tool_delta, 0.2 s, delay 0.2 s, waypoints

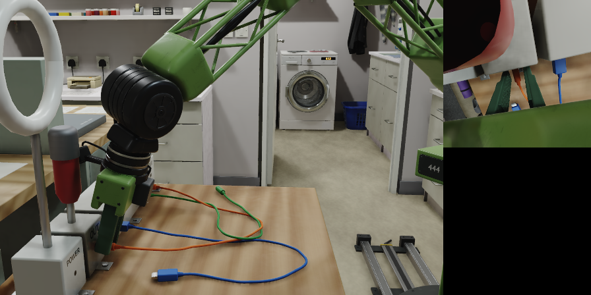R -183 336 648, -29 96 3, 9 0 100, 25. Camera 369, 0 26 97, 100 1 0

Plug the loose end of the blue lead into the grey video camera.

R499498491500500501500
